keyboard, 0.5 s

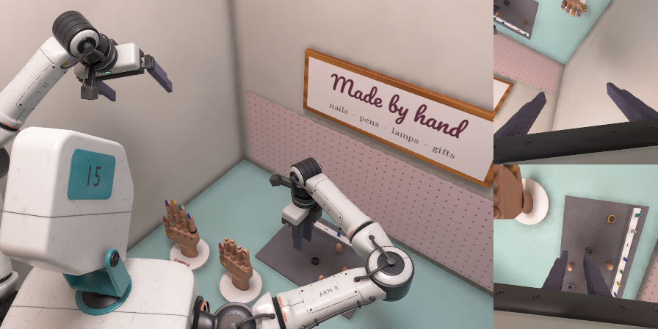R 96 989 749, -1 100 -1, 66 1 75, 33. L -280 551 862, 15 82 55, -99 15 4, 128. Base. Camera 1930, -4 68 73, 100 6 0

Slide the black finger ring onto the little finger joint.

R> d39 f50 w19
